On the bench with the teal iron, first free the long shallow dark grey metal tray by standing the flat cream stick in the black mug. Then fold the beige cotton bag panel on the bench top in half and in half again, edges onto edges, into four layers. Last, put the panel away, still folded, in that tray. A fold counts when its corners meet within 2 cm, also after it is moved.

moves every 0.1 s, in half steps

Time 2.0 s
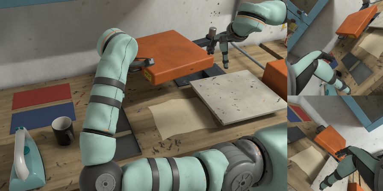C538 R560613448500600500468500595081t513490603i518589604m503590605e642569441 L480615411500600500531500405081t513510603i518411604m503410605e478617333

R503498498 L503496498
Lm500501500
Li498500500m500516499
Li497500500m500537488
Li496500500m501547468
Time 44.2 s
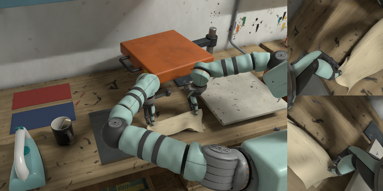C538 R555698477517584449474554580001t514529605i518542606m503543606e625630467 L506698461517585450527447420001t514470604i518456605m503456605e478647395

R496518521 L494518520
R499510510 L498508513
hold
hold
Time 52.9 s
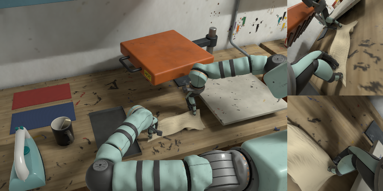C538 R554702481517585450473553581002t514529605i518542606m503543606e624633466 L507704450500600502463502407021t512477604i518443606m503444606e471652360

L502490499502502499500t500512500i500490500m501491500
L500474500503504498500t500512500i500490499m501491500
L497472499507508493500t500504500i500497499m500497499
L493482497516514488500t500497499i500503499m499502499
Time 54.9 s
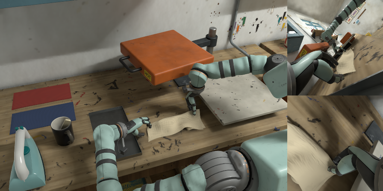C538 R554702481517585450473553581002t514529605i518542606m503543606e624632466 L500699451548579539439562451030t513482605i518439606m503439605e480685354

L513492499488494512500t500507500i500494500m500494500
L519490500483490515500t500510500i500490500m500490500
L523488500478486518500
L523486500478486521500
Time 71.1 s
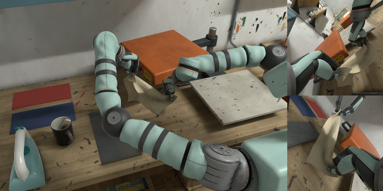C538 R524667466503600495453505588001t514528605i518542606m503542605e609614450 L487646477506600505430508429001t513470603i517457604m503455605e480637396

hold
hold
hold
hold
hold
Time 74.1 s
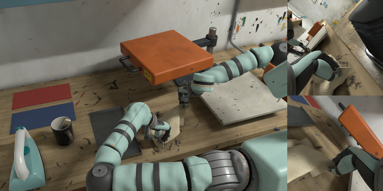C538 R540682470500600500460500592001t513528605i518542605m503542605e620616459 L517699435501600501411502454001t513470603i517457604m503456604e471654358

R504500500 L515526479500504500500e501504494
L511514487e501502497
R503498498
hold
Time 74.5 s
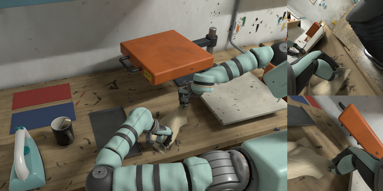C538 R540682470500600500460500592001t513528605i518542605m503542606e620616460 L518702433502600501410502456001t513470603i517457604m503456604e471654356

hold
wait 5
Lt500503500i500495501m500494501
Lt500516502i501480503m500484502
Lt500526501i500473501m500474501
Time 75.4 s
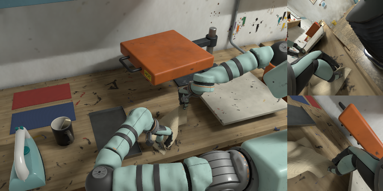C538 R540682470500600500460500592001t513528605i518542605m503542606e620616460 L518702433502600501410502456011t513474604i518450606m503450605e471654356

Lt500524501i500474500m500474500
Li500483498
Lm501491499
hold
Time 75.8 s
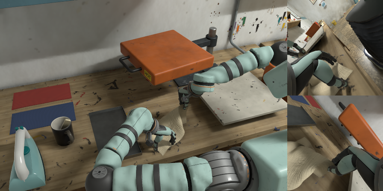C538 R540682470500600500460500592001t513528605i518542605m503542606e620616460 L518702433502600501410502456060t513497605i518424605m503425605e471654356

Li500499500
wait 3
L503494498
L502478499500494500500
L498458501500488500500
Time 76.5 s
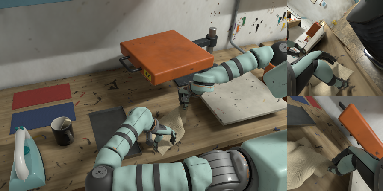C538 R540682470500600500460500592001t513528605i518542605m503542606e620616460 L518701433502600500411502454062t513498605i518423605m504423605e471653356

L497450502500482500500
L494450506500476500500
R511500495500502500500 L492462510500470500500
R521504492500504500500 L489478513500466500500
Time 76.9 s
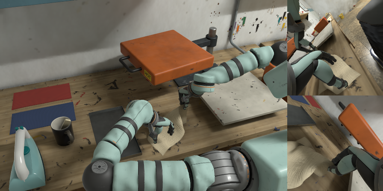C538 R540683470501600500461500592001t513528605i518542605m503542606e621616460 L516691435502600501421502438062t513498605i518423605m504423605e472644354

R527504490501506502500 L488486515501464502500
R527504490500506500500 L488486515501464502500
R526504489500506500500 L489486516500466500500
R526504489500506500500 L489486516500466500500
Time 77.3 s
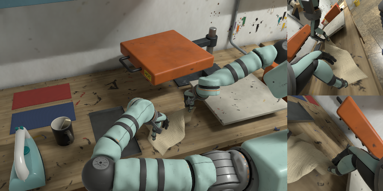C538 R545684468500600500464500593001t513528605i518542605m503542606e623614461 L513689438501600501438501421062t513498605i518423605m504423605e472639352

R525504492500506500500 L488486515501464502500
R524504493500506500500 L488486515501464502500
R515502493 L491490515500464500500
R507498496 L494496513500464500500
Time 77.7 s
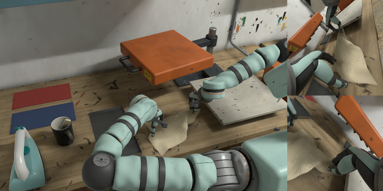C538 R550686466500600500468500595001t513528605i518542605m503542606e625614461 L510687442500600501462501408062t513498605i518423605m504423605e472637353

L495500510501464502500
L495504510501464502500
L496504512500464500500
L496504512500464500500
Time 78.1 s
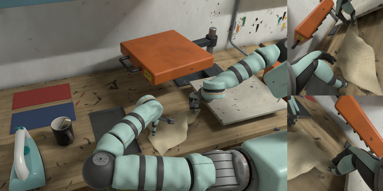C538 R550686466500600500468500595001t513528605i518542605m503542606e625613461 L508688445500600501489501401062t513498605i518423605m504423605e472640356

L497504511500466500500
L497504511501468502500
L498502508501474502500
L500500504501480502500
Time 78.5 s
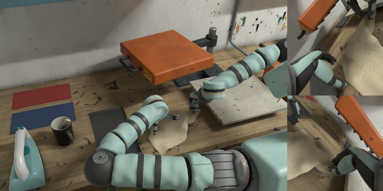C538 R550686466500600500468500595001t513528605i518542605m503542606e625613461 L507690448499600501516501401062t513498605i518423605m504423605e471644361

L501498502500488500500
hold
hold
L503500512493496497500
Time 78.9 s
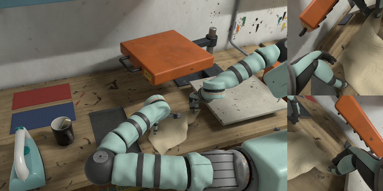C538 R550686466500600500468500595001t513528605i518542605m503542606e625613461 L507690448500600501522501402062t513498605i518423605m504423605e471645362

L502504527485492495500
L503508536481490495500
L504508537478488495500
L505512539477488493500
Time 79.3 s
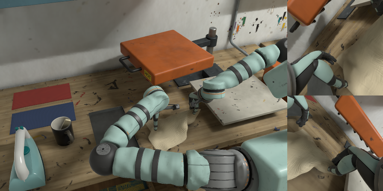C538 R550686466500600500468500595001t513528605i518542605m503542606e625613461 L507692455505599487529486405062t513498605i518423605m504423605e472651375

L505518535480488494500
L505528523487492498500
L503536512
L503532505
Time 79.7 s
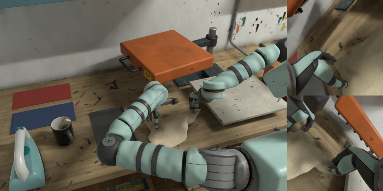C538 R550686466500600500468500595001t513528605i518542605m503542606e625613461 L508699461508597476534475409062t513498605i518423605m504423605e475655385

R502498499 L501520502
R500500507500494500500 L494508509500498500500
R496500517500488500500 L485500518500496500500
R495500522500486500500 L481498523500496500500
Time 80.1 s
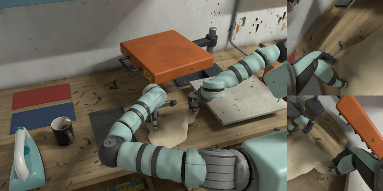C538 R549686468500600500464500593001t513528605i518542605m503542606e626614462 L506702463509597477535475410062t513498605i518424605m504424605e476657386

R493500523500484500500 L480498524500496500500m499500500
R494500520501484502500 L480498524501496502500
R493500519501486502500 L481498523501494502500i500498500
R493500519500486500500 L483498522
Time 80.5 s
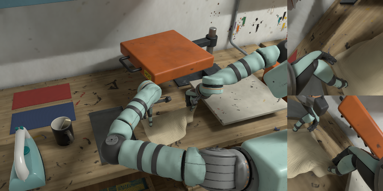C538 R547687473500600500453500588001t513528605i518542605m503542606e628617464 L501702469509597477538475411061t513498605i518425605m503424605e477658389

R494500518500486500500 L484494519500496500500m500499501
L492476510
L501458497503500501500
R503496498 L510452478509502504500
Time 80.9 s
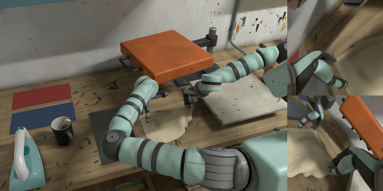C538 R546687476500600500448500585001t513528605i518542605m503542606e629618465 L498698472510597478540476412063t513498605i518423605m503423606e477656390

L518460461517502508500i500501500m500501499
L523476449522502510500
L522490444522504510500
L522498451520504509500
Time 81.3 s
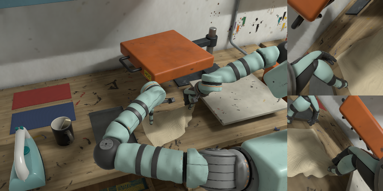C538 R546687475500600500448500585001t513528605i518542605m503542606e629618465 L502693463504600491539491409062t513498605i518423605m503424605e473652378

L518498463516502507500
L511498479509500504500
hold
hold
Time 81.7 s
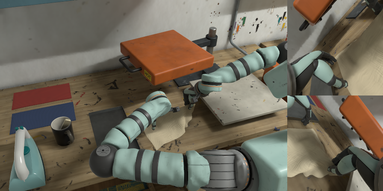C538 R546687475500600500448500585001t513528605i518542605m503542606e629618465 L504693457499600502538502408062t513498605i518424605m503424605e472651372

hold
hold
hold
R502496496
hold
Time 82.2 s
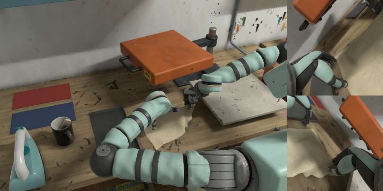C538 R546687475500600500448500585001t513528605i518542605m503542606e629618465 L504693457499600501538501408062t513498605i518424605m503424605e472651372

hold
hold
hold
L504510500500504500500
L508526502
